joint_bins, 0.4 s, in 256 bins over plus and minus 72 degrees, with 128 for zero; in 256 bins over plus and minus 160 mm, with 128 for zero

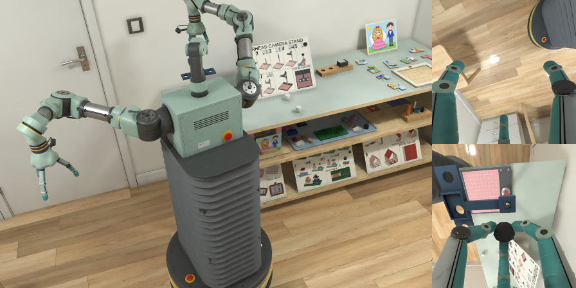R joints 126 29 -111 68 -104 125 -144, 554 -232 371, -1 0 -100, 72 -69 -1, 30, tips 0 -23 146, 21 12 146, -20 11 146. L joints 102 42 65 113 30 127 66, 49 608 252, 0 0 -100, 0 -100 0, 142, tips 0 82 147, 71 -41 147, -71 -41 147. Torso joints 255. Base. Camera -1270 529 1216, 74 -33 -59, -45 -89 -7

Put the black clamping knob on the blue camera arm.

125 123 128 124 129 126 120 28 128 128 128 128 128 128 128 128 128 128 128 128 128 128 128 128 255 128 128 128 128 128 128 128 128 128 128 128 128 128
